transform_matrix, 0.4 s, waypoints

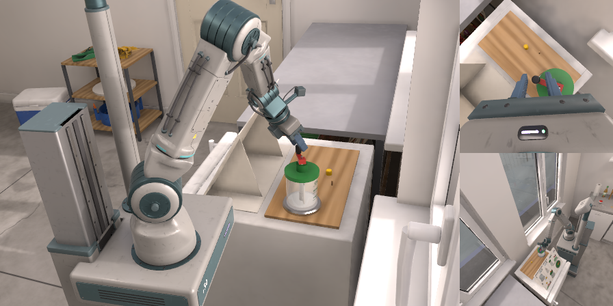R 321 428 194, 38 33 -86, 67 -74 1, 36. Base. Camera 477 -793 885, -25 83 -50, 97 24 -8
matrix: 0.641 0.667 0.379 0.321 0.578 -0.745 0.333 0.428 0.504 0.006 -0.863 0.194; gripper: 0.036
base: 0.000 0.000 0.000

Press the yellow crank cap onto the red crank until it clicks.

matrix: 0.565 0.762 0.317 0.337 0.663 -0.647 0.376 0.451 0.492 -0.003 -0.871 0.208; gripper: 0.040
